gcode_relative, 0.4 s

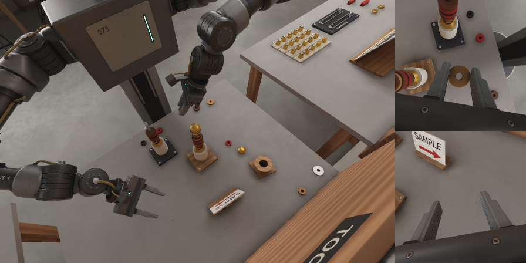R 581 -223 127, 53 47 -70, 67 -75 0, 59. L 377 26 228, -22 -45 -87, -90 44 0, 31. Base. Camera 788 -123 756, -48 22 -85, 57 81 -11

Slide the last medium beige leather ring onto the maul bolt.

T2 G91 G1 X-5.5 Y-91.9 Z36.1 A0.3 B-0.3 C-2.4 S0.3
